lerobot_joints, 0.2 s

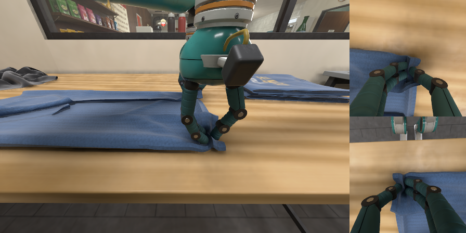R joints 106 48 -80 127 84 -84 12, 353 -53 821, 0 -1 -100, -1 100 -1, 5, tips 0 -20 146, 12 3 147, -12 2 147. L joints 108 19 -71 58 -97 89 -28, 569 -61 820, 0 -1 -100, 2 -100 1, 1, tips 0 10 146, 12 -8 146, -12 -7 146. Torso joints 397. Base. Head 0 30. Camera 187 0 948, 87 0 -50, 0 -100 0
{"right_j1.pos": 105.5, "right_j2.pos": 48.4, "right_j3.pos": -79.8, "right_j4.pos": 127.1, "right_j5.pos": 84.4, "right_j6.pos": -83.9, "right_j7.pos": 11.6, "right_grip.pos": 4, "right_thumb_x.pos": 0.0, "right_thumb_y.pos": -20.3, "right_thumb_z.pos": 145.8, "right_index_x.pos": 11.5, "right_index_y.pos": 2.5, "right_index_z.pos": 146.8, "right_middle_x.pos": -11.5, "right_middle_y.pos": 1.7, "right_middle_z.pos": 147.2, "left_j1.pos": 108.3, "left_j2.pos": 19.4, "left_j3.pos": -70.9, "left_j4.pos": 58.2, "left_j5.pos": -97.3, "left_j6.pos": 88.8, "left_j7.pos": -27.7, "left_grip.pos": 1, "left_thumb_x.pos": 0.0, "left_thumb_y.pos": 10.4, "left_thumb_z.pos": 145.7, "left_index_x.pos": 11.5, "left_index_y.pos": -8.1, "left_index_z.pos": 145.5, "left_middle_x.pos": -11.5, "left_middle_y.pos": -7.1, "left_middle_z.pos": 146.2, "t1.pos": 396.8, "forward.pos": 0.0, "left.pos": 0.0, "turn_left.pos": 0.0, "pan.pos": -0.1, "tilt.pos": 29.9}

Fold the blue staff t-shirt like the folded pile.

{"right_j1.pos": 105.2, "right_j2.pos": 48.4, "right_j3.pos": -80.0, "right_j4.pos": 127.0, "right_j5.pos": 84.2, "right_j6.pos": -83.7, "right_j7.pos": 11.4, "right_grip.pos": 0, "right_thumb_x.pos": 0.0, "right_thumb_y.pos": 14.1, "right_thumb_z.pos": 127.3, "right_index_x.pos": 11.5, "right_index_y.pos": -21.6, "right_index_z.pos": 131.8, "right_middle_x.pos": -11.5, "right_middle_y.pos": -22.7, "right_middle_z.pos": 131.4, "left_j1.pos": 108.1, "left_j2.pos": 19.3, "left_j3.pos": -71.0, "left_j4.pos": 57.8, "left_j5.pos": -97.3, "left_j6.pos": 88.7, "left_j7.pos": -27.9, "left_grip.pos": 0, "left_thumb_x.pos": 0.0, "left_thumb_y.pos": -24.4, "left_thumb_z.pos": 122.5, "left_index_x.pos": 11.5, "left_index_y.pos": 15.9, "left_index_z.pos": 132.6, "left_middle_x.pos": -11.5, "left_middle_y.pos": 17.8, "left_middle_z.pos": 132.2, "t1.pos": 396.5, "forward.pos": 0.0, "left.pos": 0.1, "turn_left.pos": 0.0, "pan.pos": -0.2, "tilt.pos": 29.9}
